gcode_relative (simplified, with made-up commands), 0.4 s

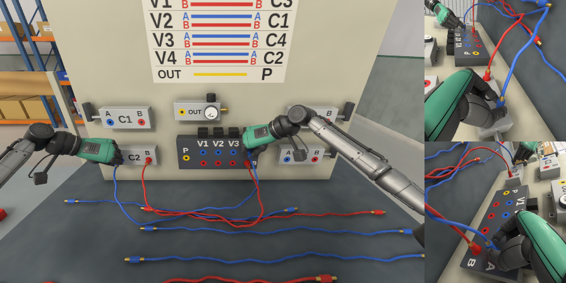R 672 -129 171, 53 -1 -85, 2 100 0, 1, tips 15 35 124, 16 58 126, 6 45 63, -10 44 55, -22 42 50. L 664 340 141, 66 -2 -75, 4 100 0, 2, tips 21 -34 124, 16 -58 127, 7 -45 63, -10 -44 56, -23 -42 51. Base. Head 0 22. Camera 138 1 501, 89 0 -46, 0 -100 0

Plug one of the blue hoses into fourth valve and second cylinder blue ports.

T1 G91 G1 X0.0 Y0.0 Z0.0 A0.0 B0.0 C0.0 S0.1
T2 G91 G1 X-4.9 Y0.2 Z-0.5 A0.0 B0.0 C0.0 S0.0
T2 M100 (thumb) -1.7 -0.4 0.1
